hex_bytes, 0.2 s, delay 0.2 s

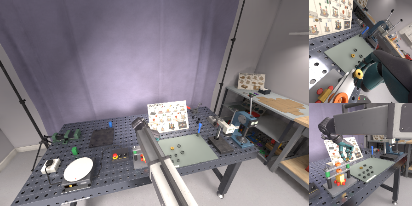R -2 698 688, 2 100 -6, 94 0 35, 23, tips 14 25 122, 24 63 123, 6 64 122, -8 29 64, -17 31 56. Base. Camera 1720, 0 47 88, 100 0 0

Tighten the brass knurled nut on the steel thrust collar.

7FC80A8017FF808878EA4800800800800800800800800800800800800800800800800800800
